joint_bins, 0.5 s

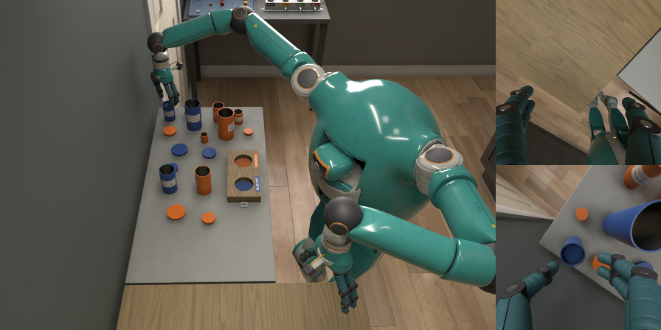R joints 64 110 -80 70 118 -74 -123, 311 -702 105, -1 1 -100, -11 99 1, 56, tips 0 -37 146, 12 35 146, -12 36 147. L joints 94 77 -61 111 -74 100 -33, 420 254 228, 0 0 -100, 0 -100 0, 126, tips 0 75 145, 12 -74 147, -12 -74 147. Torso joints 472. Base. Camera 877 561 1119, -42 -56 -71, -81 59 1

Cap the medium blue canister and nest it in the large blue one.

139 122 149 181 100 123 183 123 128 128 128 128 128 128 128 128 128 128 128 128 128 128 128 128 255 128 128 128 128 128 128 128 128 128 128 128 128 128
